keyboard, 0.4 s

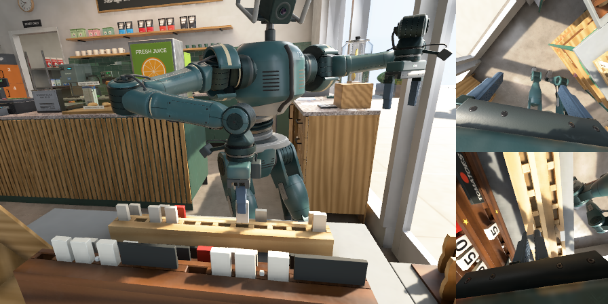R 20 299 513, 0 100 0, 16 0 99, 11. L 518 107 751, 0 100 0, -91 0 -42, 110. Base. Camera 414, -1 30 95, 100 5 0

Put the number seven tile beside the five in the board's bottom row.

R> d8 r17 s75 x11
